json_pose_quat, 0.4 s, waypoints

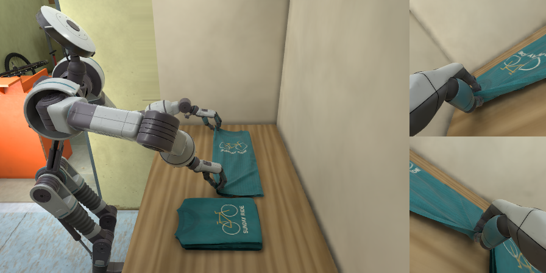R 681 -173 53, 22 -3 -97, 97 -13 22, 0, tips 22 52 151, 28 71 154, 6 68 153. L 775 429 50, 40 -6 -92, -91 13 -40, 0, tips 25 -51 152, 33 -71 155, 6 -70 154. Base. Camera 472 -1373 994, 11 87 -48, 99 -13 -1
{"right": {"position": [0.681, -0.173, 0.053], "rotation": [0.086, 0.749, 0.653, 0.073], "gripper": 0.000, "thumb": [0.022, 0.052, 0.151], "index": [0.028, 0.071, 0.154], "middle": [0.006, 0.068, 0.153]}, "left": {"position": [0.775, 0.429, 0.050], "rotation": [0.135, -0.643, 0.738, -0.155], "gripper": 0.000, "thumb": [0.025, -0.051, 0.152], "index": [0.033, -0.071, 0.155], "middle": [0.006, -0.070, 0.154]}, "base": [0.000, 0.000, 0.000]}

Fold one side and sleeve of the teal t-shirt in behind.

{"right": {"position": [0.662, -0.171, 0.035], "rotation": [0.067, 0.751, 0.655, 0.057], "thumb": [0.024, 0.074, 0.141], "index": [0.029, 0.053, 0.146], "middle": [0.006, 0.061, 0.150]}, "left": {"position": [0.760, 0.433, 0.035], "rotation": [0.151, -0.639, 0.734, -0.173], "thumb": [0.025, -0.075, 0.142], "index": [0.030, -0.050, 0.146], "middle": [0.007, -0.061, 0.150]}}
